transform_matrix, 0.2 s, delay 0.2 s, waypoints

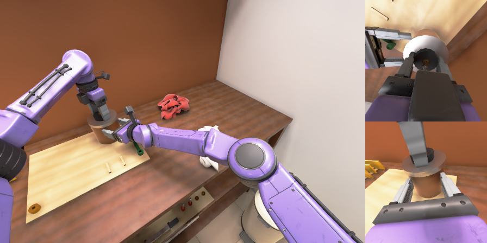R 605 306 90, 46 85 -25, 88 -48 0, 70. L 631 356 134, 0 0 -100, 50 87 0, 58. Base. Camera 132 1 532, 76 3 -65, 3 -100 0
right matrix: 0.124 0.879 0.460 0.605 0.222 -0.476 0.851 0.306 0.967 -0.003 -0.255 0.090; gripper: 0.070
left matrix: -0.868 0.497 0.005 0.631 0.497 0.868 -0.002 0.356 -0.005 0.001 -1.000 0.134; gripper: 0.058
base: 0.000 0.000 0.000

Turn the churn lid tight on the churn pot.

right matrix: 0.122 0.884 0.451 0.603 0.236 -0.467 0.852 0.302 0.964 0.002 -0.266 0.089; gripper: 0.069
left matrix: -0.866 0.500 0.005 0.631 0.500 0.866 -0.002 0.357 -0.005 0.001 -1.000 0.134; gripper: 0.072
